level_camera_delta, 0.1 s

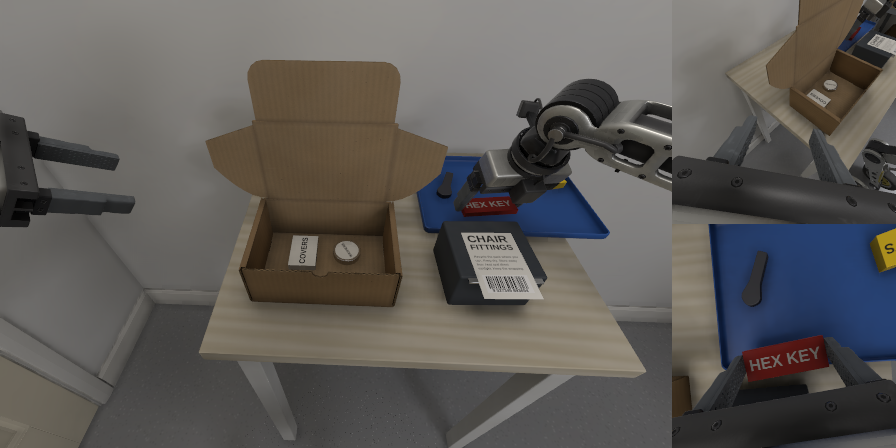R 265 369 408, -3 94 34, 100 0 9, 93. L -261 233 292, 58 62 53, 53 21 -82, 64. Base. Head 2 46. Camera 435, 0 72 69, 100 0 0

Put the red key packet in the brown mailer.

R490455473500503500498 L500500500 B500500500
